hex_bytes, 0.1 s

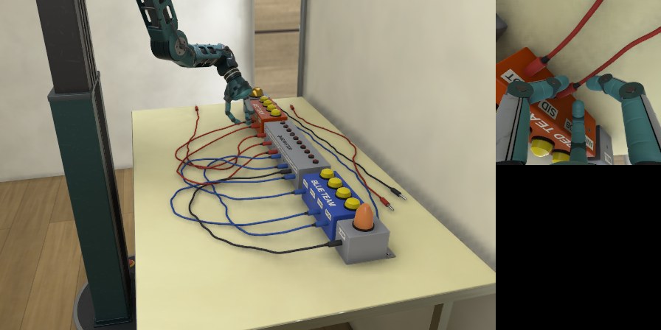R -19 591 1544, 17 98 5, -62 7 78, 34, tips 0 -23 152, 18 10 152, -27 16 156. Base. Camera 1417, 0 45 89, 100 1 0

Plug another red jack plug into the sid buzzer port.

82C8068077EE8147B0CF0800800800800800800800800800800800800
